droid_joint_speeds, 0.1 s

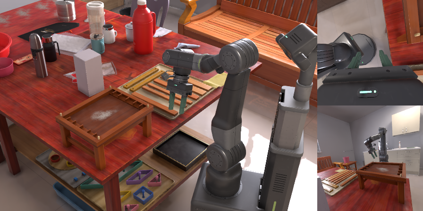R joints 34 6 99 19 87 86, 302 -147 201, 3 37 -93, 84 -51 -17, 55. Torso joints 295. Base. Camera -37 1224 1201, 24 -79 -57, -96 -28 -1

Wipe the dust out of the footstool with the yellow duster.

[0.51, 0.17, -0.09, 0.09, -0.11, 0.12, 0.50, 0.000, 0.000, 0.000, 0.00]
